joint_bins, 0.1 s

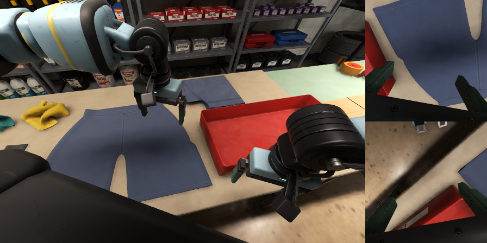R joints 122 38 -96 133 -87 85 -86, 342 -126 966, 1 0 -100, 0 100 0, 110. L joints 133 41 -100 114 -77 86 -109, 443 170 1024, 0 0 -100, -1 100 0, 110. Torso joints 430. Base. Head 17 49. Camera 176 23 1337, 63 20 -75, 30 -96 0

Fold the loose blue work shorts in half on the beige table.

127 125 129 130 125 126 128 239 127 129 127 122 125 128 127 239 128 128 128 128 128 128
